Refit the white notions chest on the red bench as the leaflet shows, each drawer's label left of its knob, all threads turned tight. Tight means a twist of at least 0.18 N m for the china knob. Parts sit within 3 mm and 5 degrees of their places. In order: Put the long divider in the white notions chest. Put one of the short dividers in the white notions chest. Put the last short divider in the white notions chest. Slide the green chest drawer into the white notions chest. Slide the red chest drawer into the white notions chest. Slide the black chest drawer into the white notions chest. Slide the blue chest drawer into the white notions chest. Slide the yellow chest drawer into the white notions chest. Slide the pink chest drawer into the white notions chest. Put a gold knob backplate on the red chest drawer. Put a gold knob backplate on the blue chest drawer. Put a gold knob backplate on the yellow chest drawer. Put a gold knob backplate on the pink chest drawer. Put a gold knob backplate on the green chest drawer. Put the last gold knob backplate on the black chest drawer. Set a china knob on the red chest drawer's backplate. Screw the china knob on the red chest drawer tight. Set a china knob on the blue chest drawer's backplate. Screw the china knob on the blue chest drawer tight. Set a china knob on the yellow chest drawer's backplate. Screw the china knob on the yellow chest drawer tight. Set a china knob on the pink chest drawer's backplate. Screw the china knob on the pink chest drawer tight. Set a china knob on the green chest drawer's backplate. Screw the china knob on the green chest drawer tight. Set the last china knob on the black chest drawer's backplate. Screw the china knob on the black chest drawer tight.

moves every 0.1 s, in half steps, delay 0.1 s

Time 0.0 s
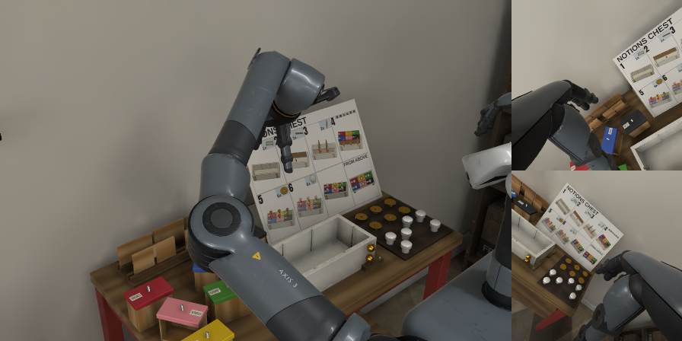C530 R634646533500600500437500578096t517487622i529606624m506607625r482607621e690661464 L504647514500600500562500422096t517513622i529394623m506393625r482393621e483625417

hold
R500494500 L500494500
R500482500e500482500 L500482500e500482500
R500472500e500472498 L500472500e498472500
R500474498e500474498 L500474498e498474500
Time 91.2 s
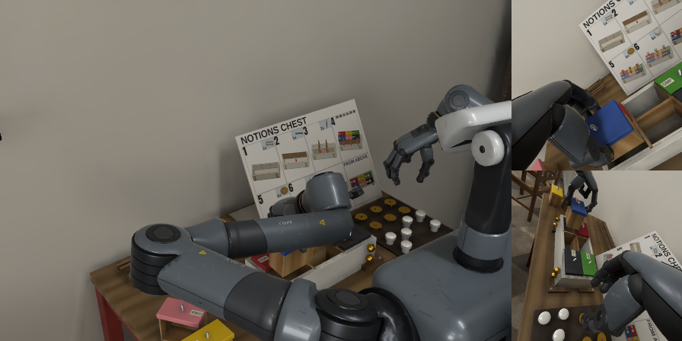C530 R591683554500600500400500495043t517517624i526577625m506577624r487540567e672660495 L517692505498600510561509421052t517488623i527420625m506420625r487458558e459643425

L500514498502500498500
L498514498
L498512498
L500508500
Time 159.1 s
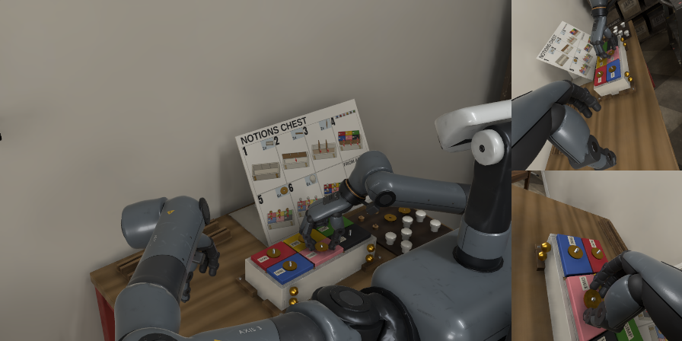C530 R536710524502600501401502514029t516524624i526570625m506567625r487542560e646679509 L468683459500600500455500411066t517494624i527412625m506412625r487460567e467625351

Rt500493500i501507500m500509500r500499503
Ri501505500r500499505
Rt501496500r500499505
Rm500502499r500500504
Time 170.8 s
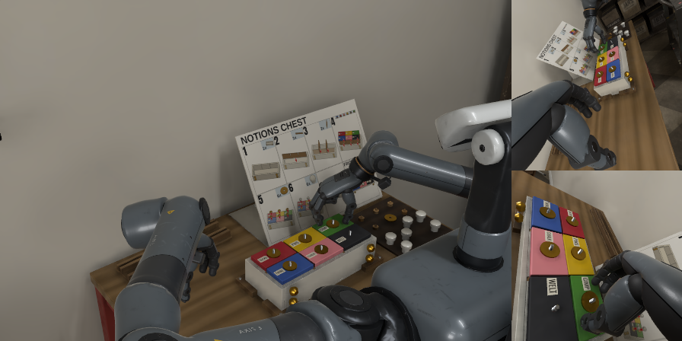C530 R546710549502600504400501506045t517516624i527580625m506577624r487540566e648675509 L468683459500600500455500411066t517494624i527412625m506412625r487460567e467625351

R502464500t500500499i500497500m500501500r500500501
R518454511500498500500t500497500m500502500
R545460531500492500500r500500502
R569472548498490500500
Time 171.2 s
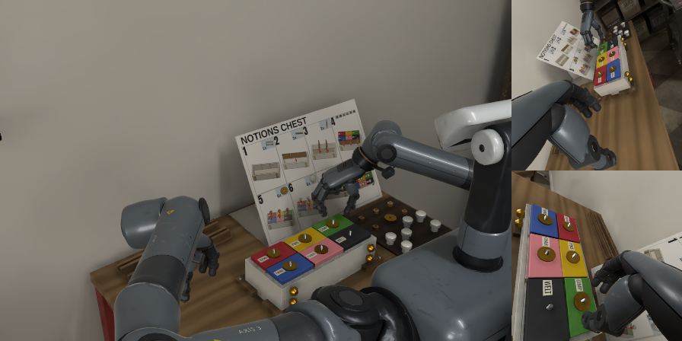C530 R549702551501600504400501505042t517518623i526576625m506577624r487540567e649673510 L468683459500600500455500411066t517494624i527412625m506412625r487460567e467625351

R580488559498488500500
R584500561498486500500
R584502561498486498500
R584502561500488498500
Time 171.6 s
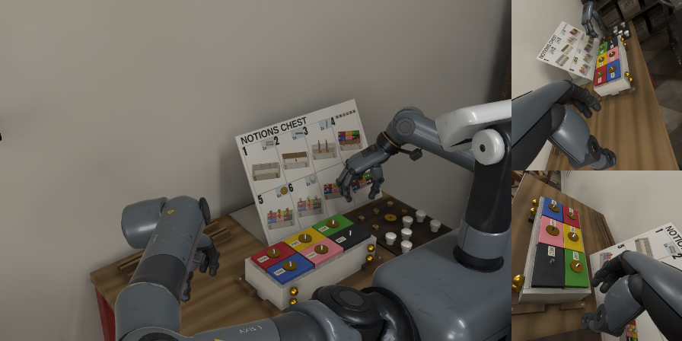C530 R567700563501600502400501495043t517517624i526576625m506577624r487540567e655669508 L468683459500600500455500411066t517494624i527412625m506412625r487460567e467625351

R584500561500488500500
R584508559498488500500
R578520556498488498500
R559542544500490498500e488502508
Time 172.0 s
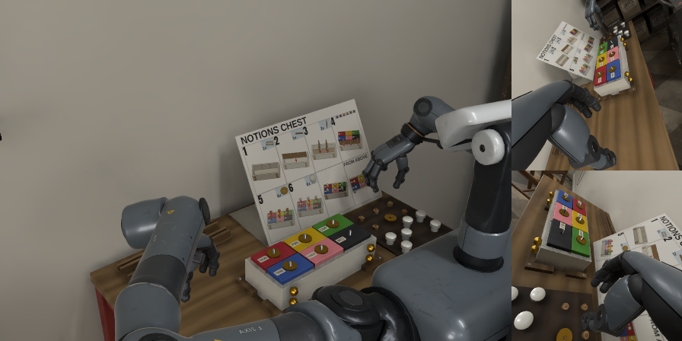C530 R586701575501600501401501486043t517517624i526576625m506577624r487540567e655667508 L468683459500600500455500411066t517494624i527412625m506412625r487460567e467625351

R527572523e492514502
R508582508
R502568500
R500542500
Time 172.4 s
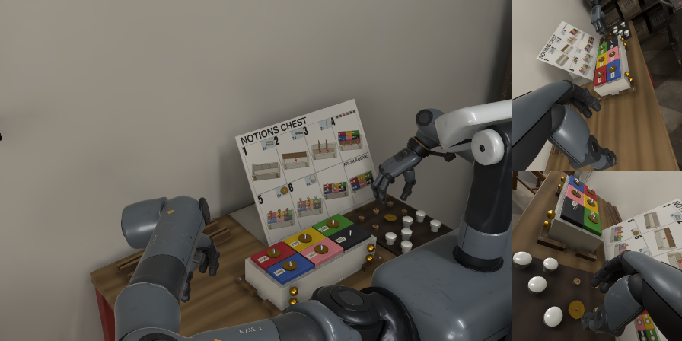C530 R593716580502600501402502482043t517517624i526576625m506577624r487540567e653670508 L468683459500600500455500411066t517494624i527412625m506412625r487460567e467625351

R500518500
hold
hold
hold
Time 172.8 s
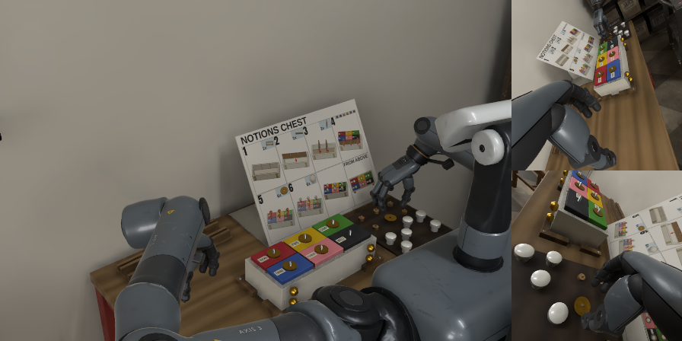C530 R593719580502600501402502482043t517517624i526576625m506577624r487540567e653672508 L468683459500600500455500411066t517494624i527412625m506412625r487460567e467625351

R500520500
R500542498
R500548498
R500540500
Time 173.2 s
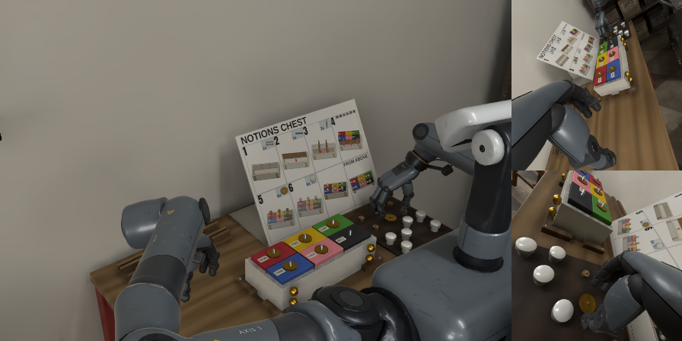C530 R593725580502600501402502482043t517517624i526576625m506577624r487540567e652674507 L468683459500600500455500411066t517494624i527412625m506412625r487460567e467625351

R500524500
hold
hold
Rt500503500i500497500m500498500
Rt500506500i500495500m500495500
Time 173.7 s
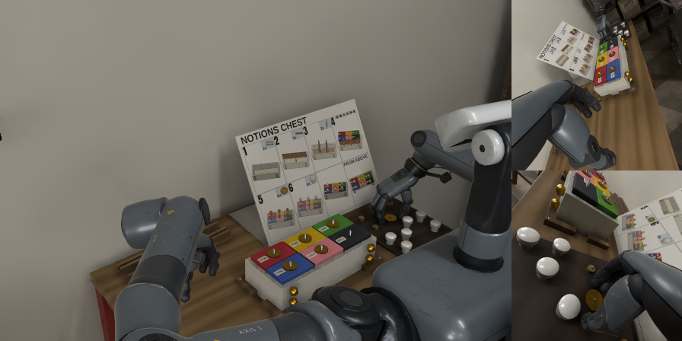C530 R593729580502600502402502482043t517517624i526576625m506577624r487540567e651676507 L468683459500600500455500411066t517494624i527412625m506412625r487460567e467625351

hold
Rt500505500i500495500m500496500
Rt500504500i500495500m500496500
Rt500504500i500495500m500496500
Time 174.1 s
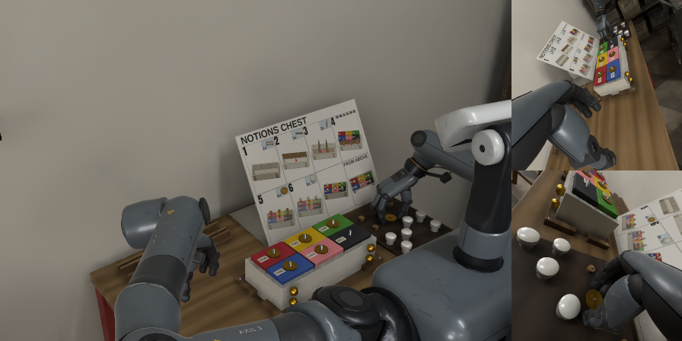C530 R593729580502600502402502482032t517522624i526570625m506572624r487540567e651676507 L468683459500600500455500411066t517494624i527412625m506412625r487460567e467625351

Rt500505500i500495500m500496500
Rt500505500i500500499m500496500
Rt500500499m500496501
Rm500495500
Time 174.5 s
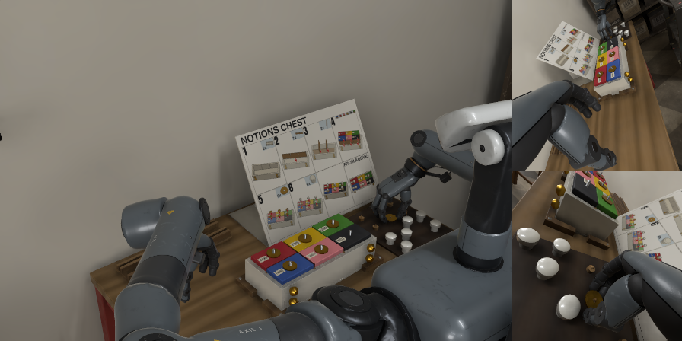C530 R593729580502600502402502482027t517524624i525568625m506567624r487540567e651676507 L468683459500600500455500411066t517494624i527412625m506412625r487460567e467625351

Rt500505499i500497500m500499499
Rt501508499i500496500r500500497
Rt501507499i500497500m500501499
Rm500499500r500500497
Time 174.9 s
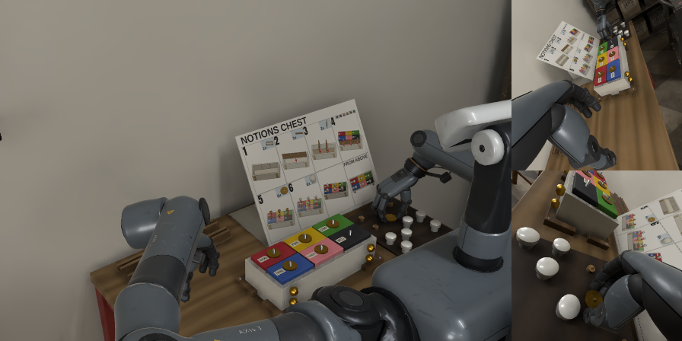C530 R593729580502600502402502482026t517525623i525568625m506567624r487540565e651676507 L468683459500600500455500411066t517494624i527412625m506412625r487460567e467625351

Rr500500497
Ri500496499m500498499
Rr500501498
R500498500
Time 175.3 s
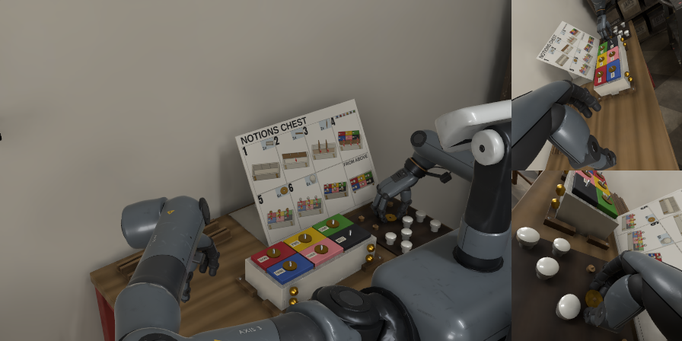C530 R593729580502600502402502482025t517525623i525568625m506567624r487541562e651676507 L468683459500600500455500411066t517494624i527412625m506412625r487460567e467625351

R500480500r500501499
R500458500r500500499
R502436500
R502420500t500506499r500500499
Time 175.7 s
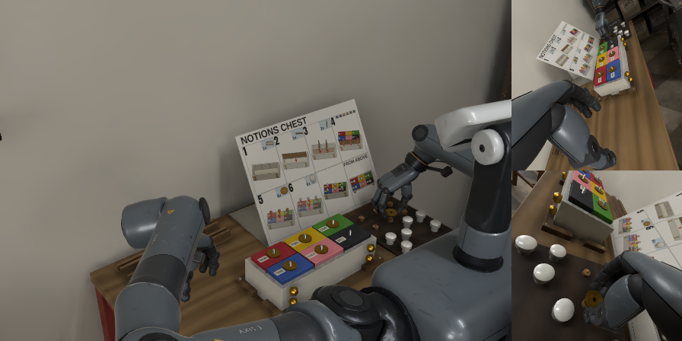C530 R593723580502600502402502482025t517525623i525568624m506566624r487541560e652675507 L468683459500600500455500411066t517494624i527412625m506412625r487460567e467625351

R500410500
R498412496e508464506
R481428473t501506499r500500499e516470499
R462448451i500496499e522482491
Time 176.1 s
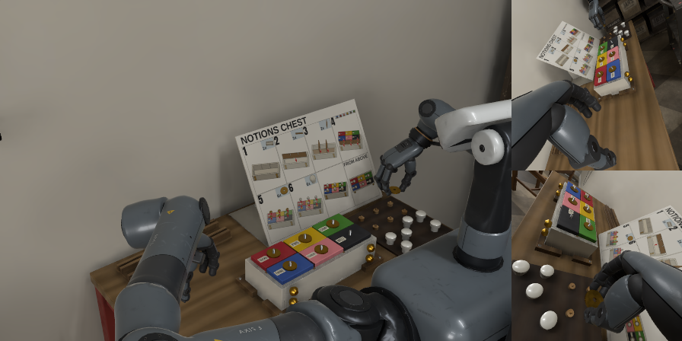C530 R592704579502600502402502483025t516525623i525568624m506567624r487542560e654668508 L468683459500600500455500411066t517494624i527412625m506412625r487460567e467625351

R446472432498502500500
R436490422t501507499
R433500418500502500500r500501499
R433500418500504502500i500495499
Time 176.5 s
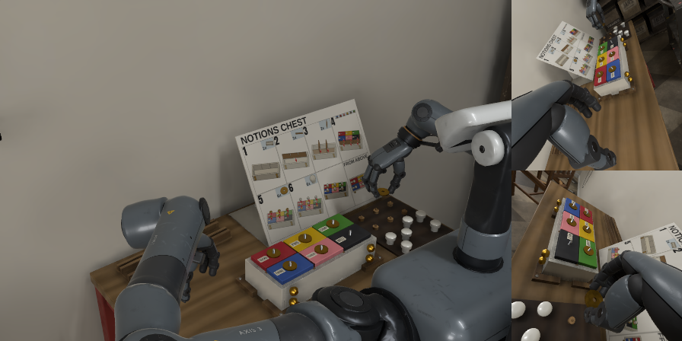C530 R579699564502600502401502483025t516526623i525568624m506567624r487542559e659666506 L468683459500600500455500411066t517494624i527412625m506412625r487460567e467625351

R433498418
R433500418500502500500
R434506422500502500500
R440514430498502502500
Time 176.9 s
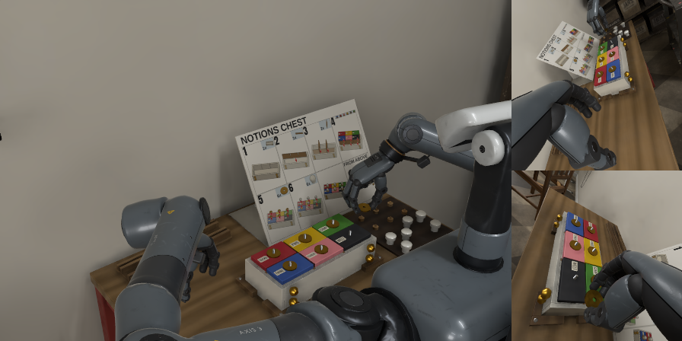C530 R563700546502600502401502486025t516526624i525568624m506567624r487542558e660667505 L468683459500600500455500411066t517494624i527412625m506412625r487460567e467625351

R461528453498502502500
R483540477
R494530492
hold
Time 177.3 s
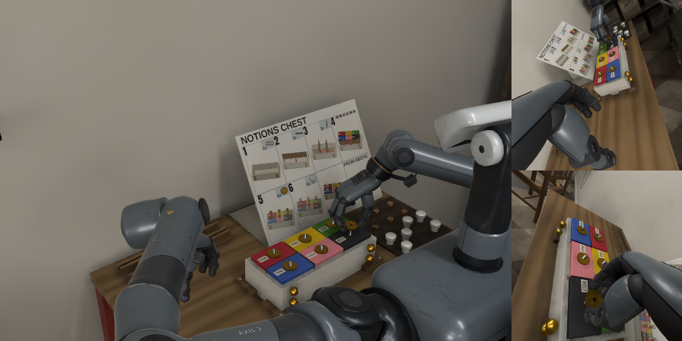C530 R556707538501600501401502487025t516526624i525568624m506567624r487542558e658671505 L468683459500600500455500411066t517494624i527412625m506412625r487460567e467625351

hold
hold
R502500502496500500500
R502502502492500500500
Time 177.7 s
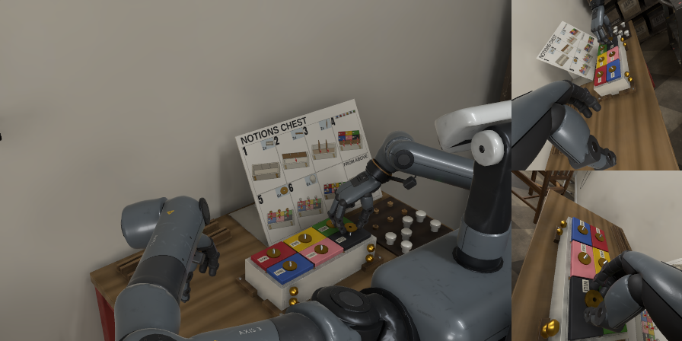C530 R556707538501600501401501487025t516526624i525568624m506567624r487542558e658672505 L468683459500600500455500411066t517494624i527412625m506412625r487460567e467625351

R500502500492500500500
R500504500
R500504500
R500506500
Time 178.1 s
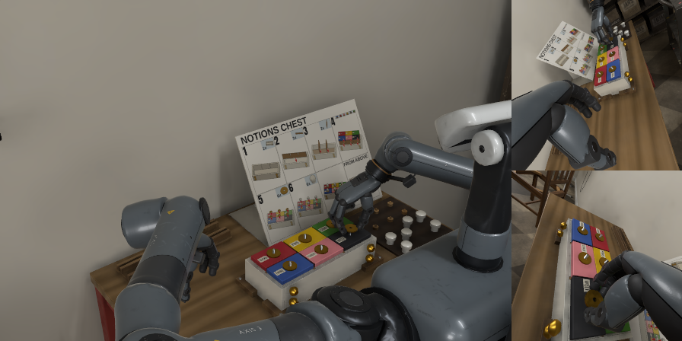C530 R556708538501600496401501487025t516526624i525568624m506567624r487542558e657672505 L468683459500600500455500411066t517494624i527412625m506412625r487460567e467625351

R500506500
R500506500e502494500
R500508500t502506499m500498500
R500508500
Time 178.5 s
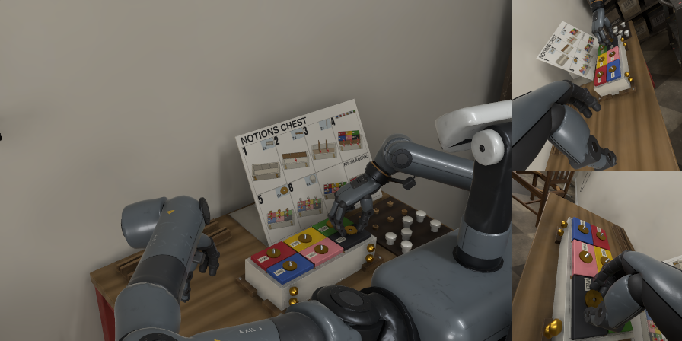C530 R556709538501600497401501487025t516526624i525568624m506567624r487542558e657672505 L468683459500600500455500411066t517494624i527412625m506412625r487460567e467625351

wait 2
Rt501505499i500496499
Rt500502500i500499500m500499500
Rt500499500i500501500m500501500
Rt500499500i500501500m500502500
Rt500498500i500502500m500502500
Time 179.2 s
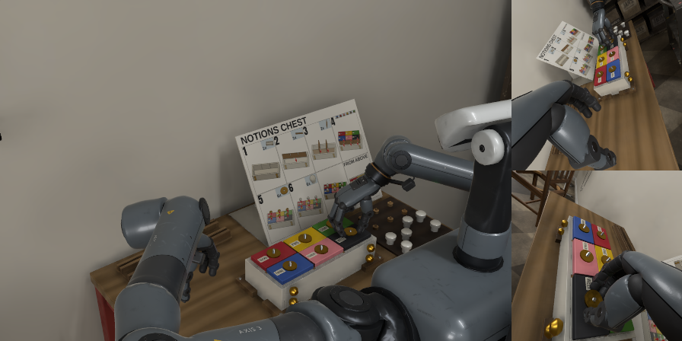C530 R556710538501600497401501487027t517525624i526569625m506567625r487542558e657672505 L468683459500600500455500411066t517494624i527412625m506412625r487460567e467625351

Rt500497500i500502500m500503500
Rt500494500i501505500m500506500r500499501
Rt500493500m500506500r500499504
Rt500494500r500498506
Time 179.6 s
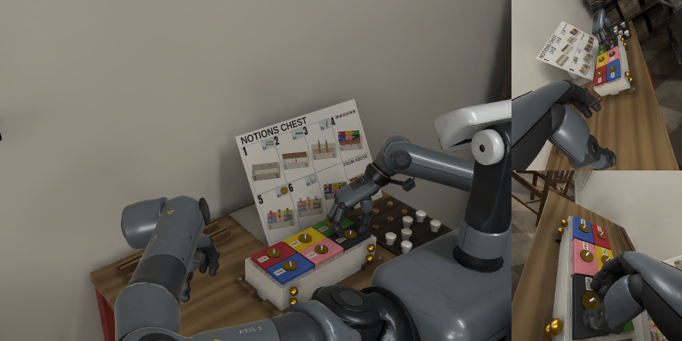C530 R556710538501600497401501487035t517521624i526573625m506572625r487542559e657672505 L468683459500600500455500411066t517494624i527412625m506412625r487460567e467625351

Rt500498500r500499506
Rr500499504
Rt500501500r500500503
hold
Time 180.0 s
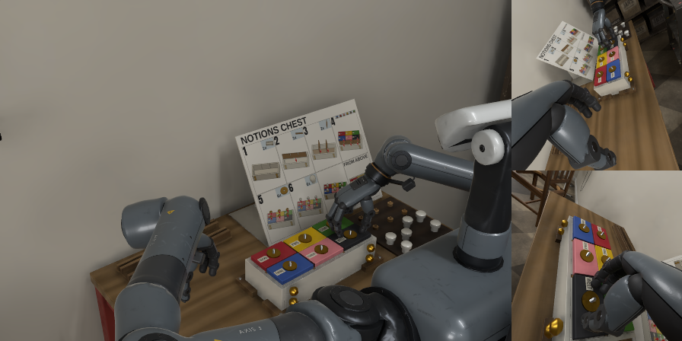C530 R556710538501600497401501487041t517517624i526575625m506575625r487540566e657672505 L468683459500600500455500411066t517494624i527412625m506412625r487460567e467625351

R500498500t500501500
R500494500
R500476500
R506460500
R530456505502492500500
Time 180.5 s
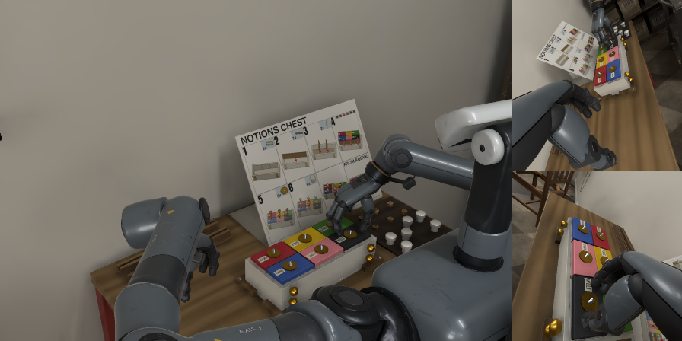C530 R556708538501600497401501487040t517518624i526575625m506575625r487540567e657671505 L468683459500600500455500411066t517494624i527412625m506412625r487460567e467625351

R558462514504484500500
R579478521502480500500
R591494521502476500500
R595502523502476500500
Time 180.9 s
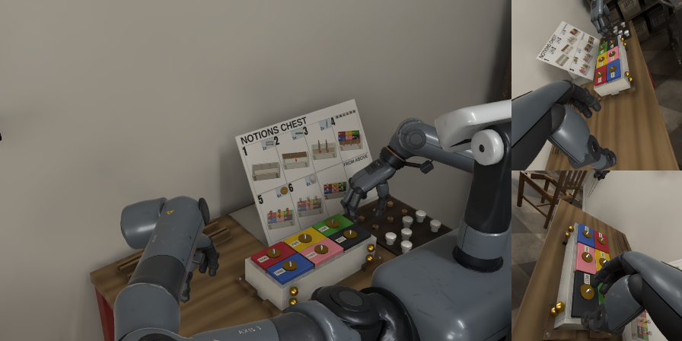C530 R567700540501600499403501477040t517518624i526575625m506575625r487540567e663666503 L468683459500600500455500411066t517494624i527412625m506412625r487460567e467625351

R595504523502476500500
R591512523502476498500e527484477
R583526521504478498500e521490481
R552552514502486500500e512504486
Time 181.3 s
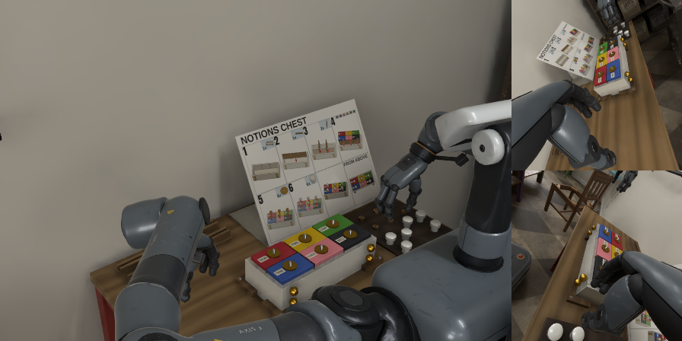C530 R587701544501600501408501460040t517518624i526575625m506575625r487540567e671662496 L468683459500600500455500411066t517494624i527412625m506412625r487460567e467625351

R522574507500494500500e502524492
R506570502e496530496
R500552500e496520498
R500528500
